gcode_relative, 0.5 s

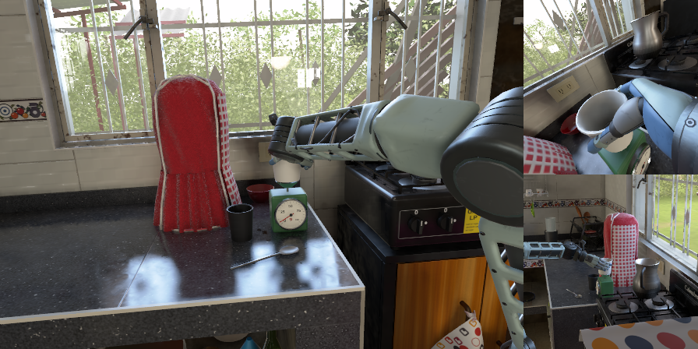R 616 -557 203, 36 -78 -50, -91 -42 0, 81, tips 13 -10 103, 18 89 104, 4 79 106, -10 80 102, -23 80 90. Camera 755 333 390, -7 -97 -24, -100 8 -5

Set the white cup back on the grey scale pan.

G91 G1 X0.3 Y-0.1 Z-1.4 A0.0 B0.0 C0.0 S66.0
